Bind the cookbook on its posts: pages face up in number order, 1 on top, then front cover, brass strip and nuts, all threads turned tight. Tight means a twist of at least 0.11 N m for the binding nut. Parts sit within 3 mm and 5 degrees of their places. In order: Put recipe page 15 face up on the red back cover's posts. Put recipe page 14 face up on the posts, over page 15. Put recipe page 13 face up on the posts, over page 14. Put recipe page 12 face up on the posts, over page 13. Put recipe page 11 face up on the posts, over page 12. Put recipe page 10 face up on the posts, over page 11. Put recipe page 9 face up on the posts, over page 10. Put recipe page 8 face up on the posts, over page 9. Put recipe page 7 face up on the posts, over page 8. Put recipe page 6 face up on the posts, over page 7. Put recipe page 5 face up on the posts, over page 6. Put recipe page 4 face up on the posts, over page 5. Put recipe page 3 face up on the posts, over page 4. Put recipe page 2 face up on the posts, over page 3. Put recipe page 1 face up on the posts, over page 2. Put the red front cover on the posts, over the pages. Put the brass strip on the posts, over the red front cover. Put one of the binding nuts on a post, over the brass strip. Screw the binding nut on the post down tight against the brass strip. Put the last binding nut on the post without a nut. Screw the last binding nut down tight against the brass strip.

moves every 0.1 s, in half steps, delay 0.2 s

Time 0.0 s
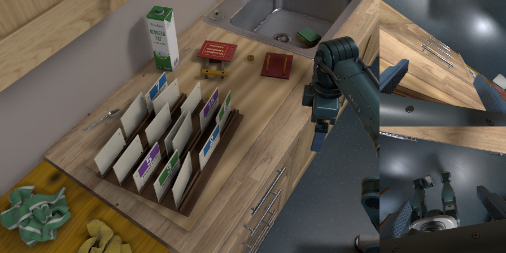C549 R606643444500600499525501597110e652601503 L554670385501600500476500403110e577625314

hold
R500502500 L500502500
Re500492503 Le499494499
Re497484506 Le497488497
R500500500e497480506 L500500500e497484497
R500500500e497482506 Le497486497
Re497486503 L500500500
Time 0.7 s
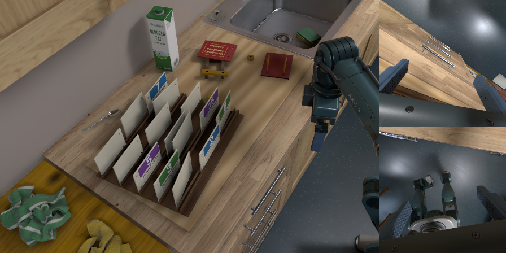C549 R606643444500600499525501597110e651599504 L554670385501600500476500403110e577623314

hold
L500500500
hold
hold
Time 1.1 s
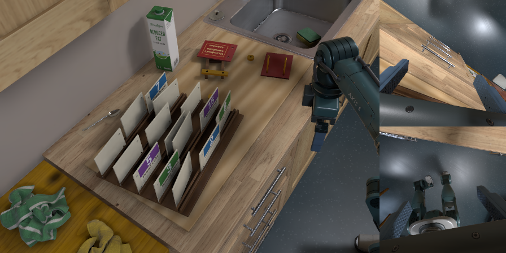C549 R606643444500600499525501597110e651597505 L554670385501600500476500403110e577622314

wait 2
B501503496
B503506490
B505510483
B506514478
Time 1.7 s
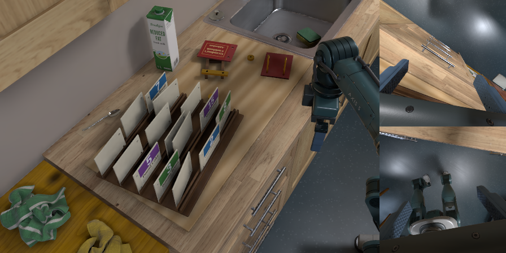C549 R606643444500600499526501597110e652597504 L554670385501600500475500403110e575622314

B508518472
B509522466
B511524462
B512527457
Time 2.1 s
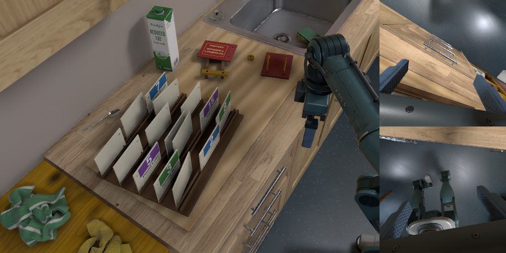C549 R606643444500600499532501595110e655597501 L550670388501600500469500405110e567622315

B514529453
B515532449
B516533446
B517535443
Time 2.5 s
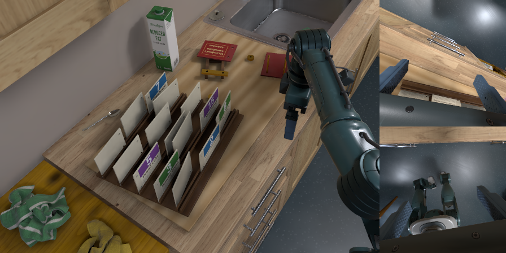C549 R605643442500600499544501590110e661597492 L542670394501600500457500410110e550622320

B518536441
B518537440
B518537440
B518537441
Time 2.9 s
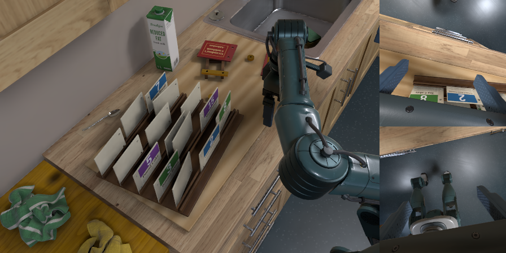C549 R604643441499600499560501580110e670597477 L533670406501600500440500420110e523622333

B517536442
B517535443
B516534444
B515532448
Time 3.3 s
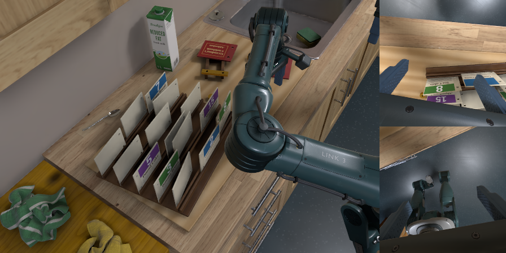C549 R603643439499600500572501569110e673597467 L527670416501600500428500430110e508622344

B514530452
B514528454
B512525459
B510522465
